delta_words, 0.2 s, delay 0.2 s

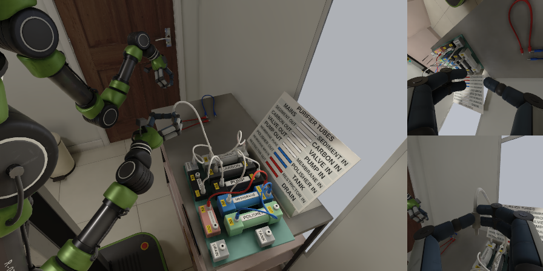R -89 463 573, 62 -18 76, 76 -6 -64, 3, tips 0 -9 124, 12 11 131, -12 12 131. L -152 594 940, 42 79 -44, 33 31 89, 26, tips 0 22 129, 12 -21 131, -12 -21 131. Base. Camera 1757, 1 70 72, 100 -1 0

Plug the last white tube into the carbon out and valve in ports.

R up 16 tipaway 0 close 3t500518486i500481487m500479486 L up 17 open 1t500500500i500500500m500500500 B500500500
